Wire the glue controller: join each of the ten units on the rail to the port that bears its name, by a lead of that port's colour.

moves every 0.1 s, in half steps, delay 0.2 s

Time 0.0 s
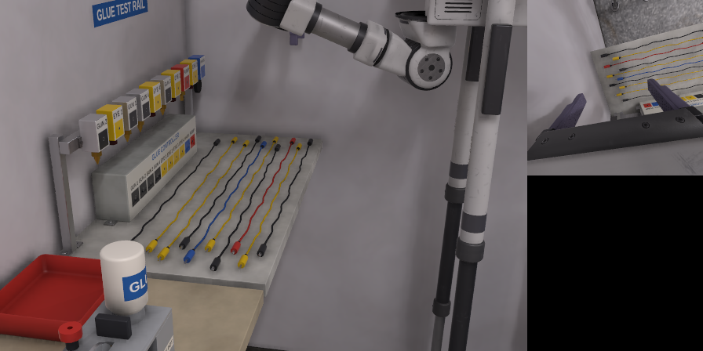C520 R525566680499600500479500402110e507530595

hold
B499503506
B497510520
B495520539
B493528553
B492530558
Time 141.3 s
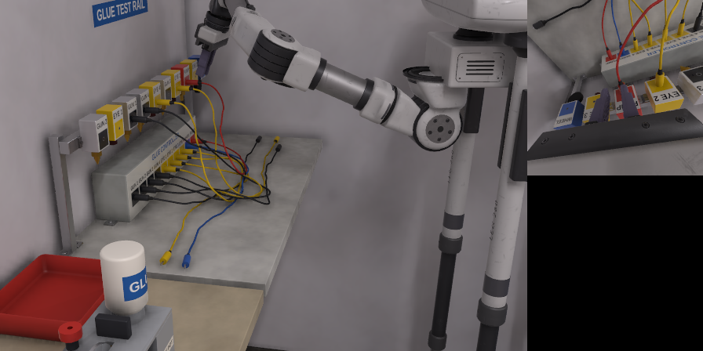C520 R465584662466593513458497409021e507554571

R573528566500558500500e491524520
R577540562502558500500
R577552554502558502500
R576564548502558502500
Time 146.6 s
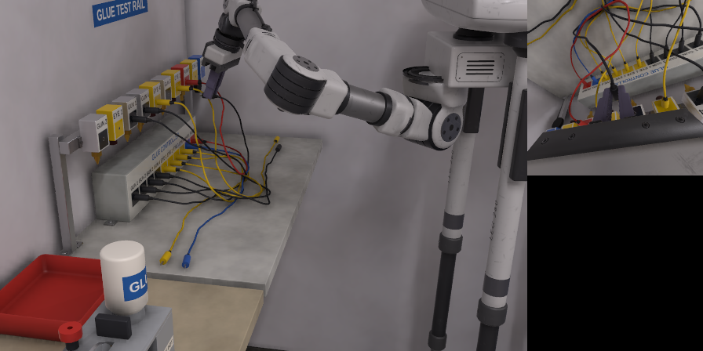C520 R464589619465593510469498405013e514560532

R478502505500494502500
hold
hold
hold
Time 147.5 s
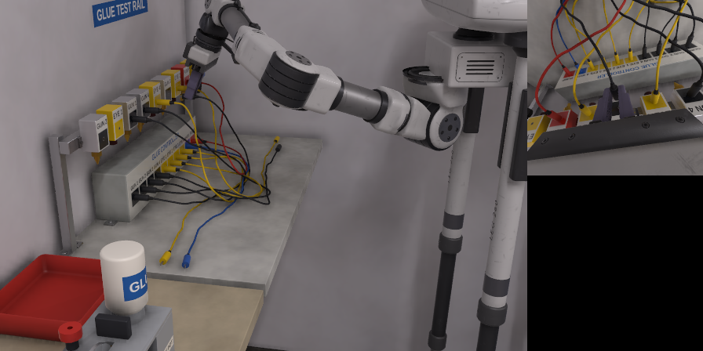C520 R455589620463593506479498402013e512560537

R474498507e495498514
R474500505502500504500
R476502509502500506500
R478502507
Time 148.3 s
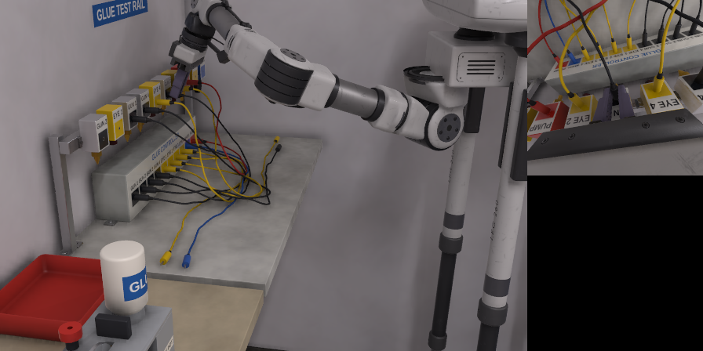C520 R448589621462592505479497402013e511559541

R504500500502500498500
hold
hold
R504502502500500500510
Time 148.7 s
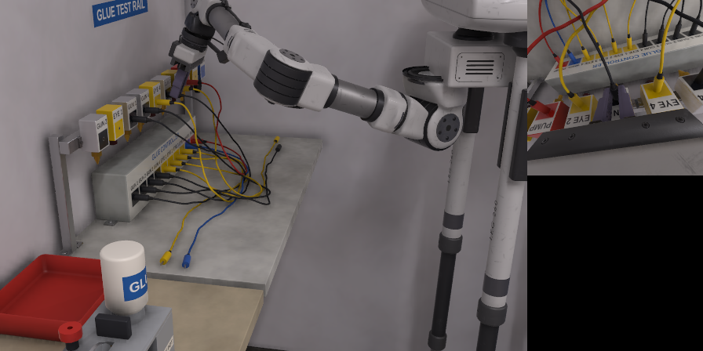C520 R448589621462592506480498402013e511560541

R504502502500500500508
hold
hold
hold
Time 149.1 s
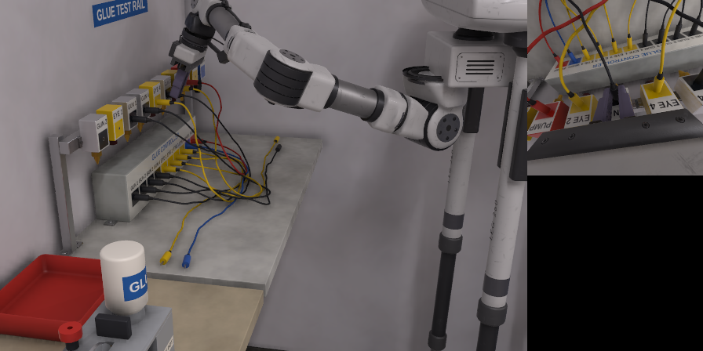C520 R448589621462592506480498402015e511560541

hold
R502496498
R512482497
R526466495500504500500
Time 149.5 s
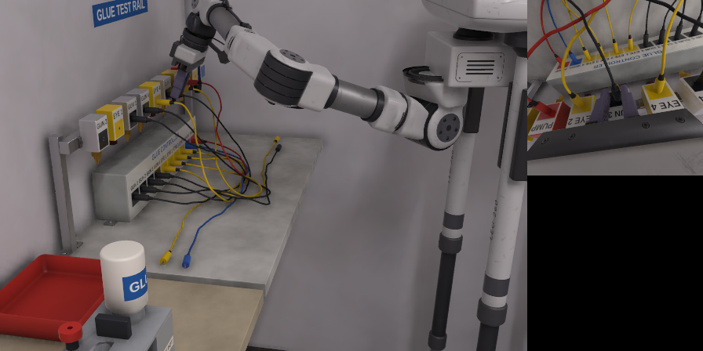C520 R449589622462592506480498402021e511560541

R550470505500516500500e513484483
R571484514500530500500e513492475
R593498527500542500500e509506472
R606506540500552500500e503516478
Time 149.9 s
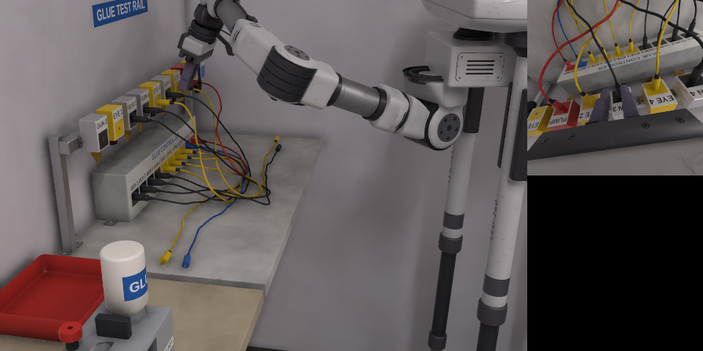C520 R458584622463592509470498405021e513557537

R611516552500558500500e497522490
R609524560500560500500e488530501
R603538567500562500500e481534515
R596550571500562500500
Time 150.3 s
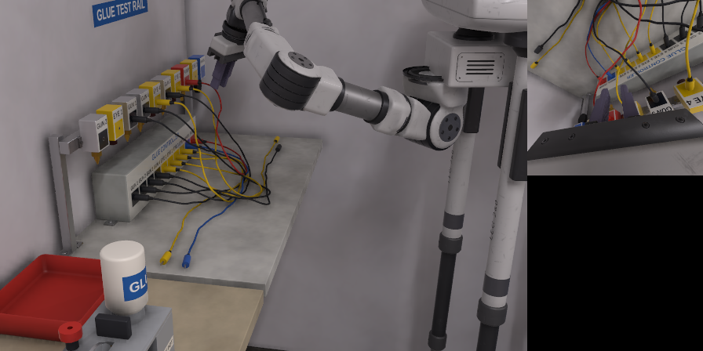C520 R479587632469592522437497423021e513561535

R588566575500560498500
R580576576500558498500
R570584578500556500500e471552551
R562588575500556500500e473556553
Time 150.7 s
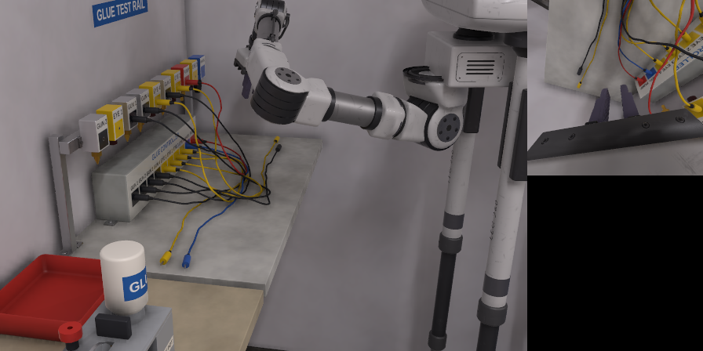C520 R499601649483593534408498460021e507571541

R552594575500554500500e475560555
R544596572500552500500e479560561
R534592568500546500500e483558555
R527584559500542500500e489554552
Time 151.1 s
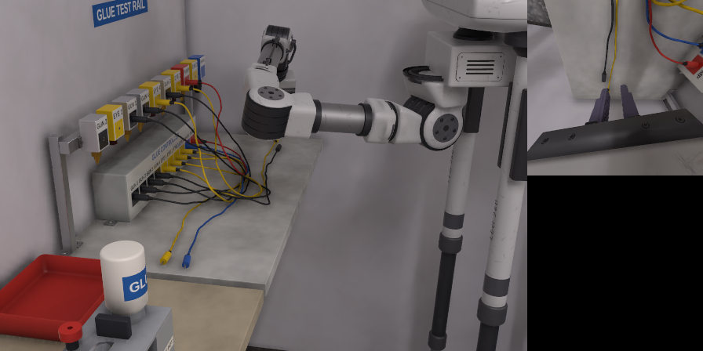C520 R508618662495593537400498492021e502582553

R518568547502534500500e492542542
R510552537502526500500
R505524524502514500500
R503510514500506500500
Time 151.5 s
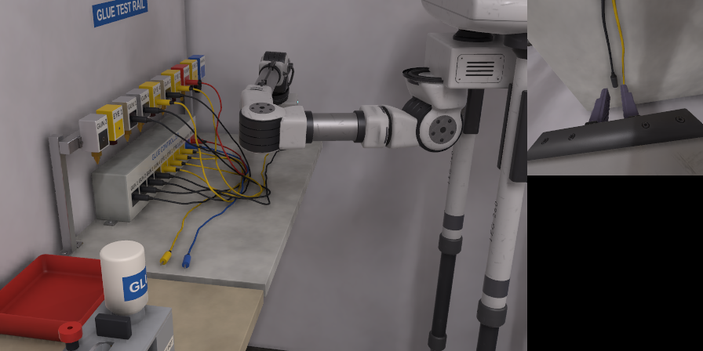C520 R512632672505593537402498517021e500591562

R502500506
hold
hold
R500516502
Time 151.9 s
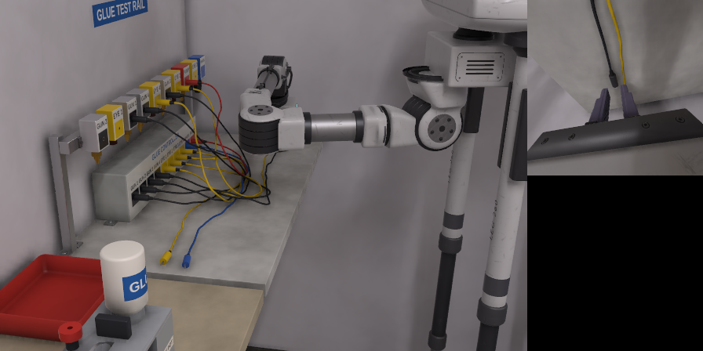C520 R513633674506593537402498520021e500592564

R502530502500502500500
R502540502
R500534500
R500524500
R500514500500500502479
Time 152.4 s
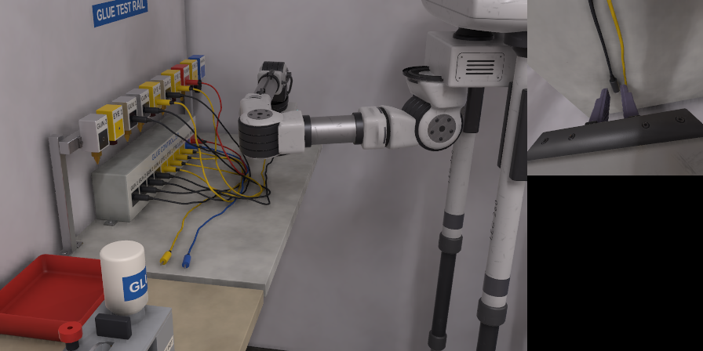C520 R513640675506593537402498521021e500596564

hold
R500504500500500500500
hold
hold
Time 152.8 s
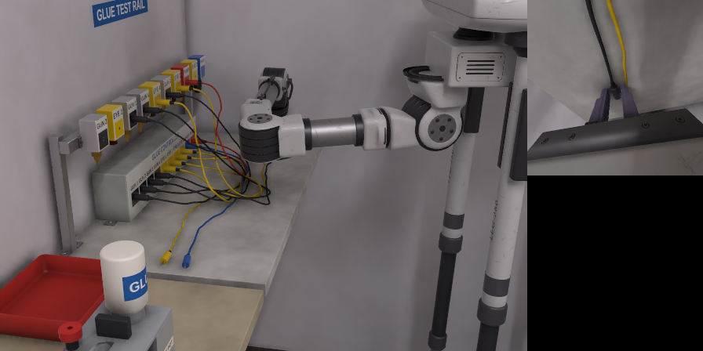C520 R513641675505593537402497521021e500596563

hold
R500500502
R502488500
R504474496500498500500
R509458482500484500500e499466484
